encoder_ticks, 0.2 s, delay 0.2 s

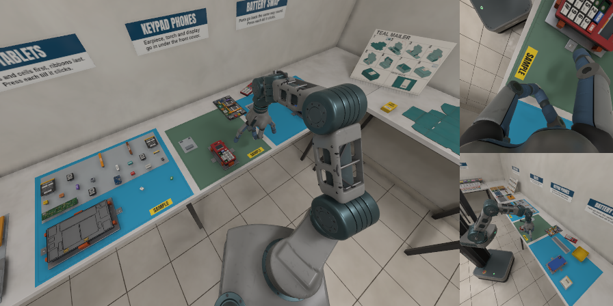R joints 40 -69 33 85 0 62 6, 577 108 76, 1 0 -100, 92 39 1, 0, tips 0 -7 157, 97 0 156, 0 8 158, -98 0 155. Torso joints 579. Base. Camera 13 171 692, 59 6 -81, 11 -99 0
2503,1265,2426,3012,2049,2750,2116,0,0,-7,157,97,0,156,0,8,158,-98,0,155,579,0,0,2048

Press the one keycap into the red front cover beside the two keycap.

2512,1208,2429,3007,2046,2755,1959,0,0,13,145,97,0,155,0,-22,136,-98,0,155,579,0,0,2048
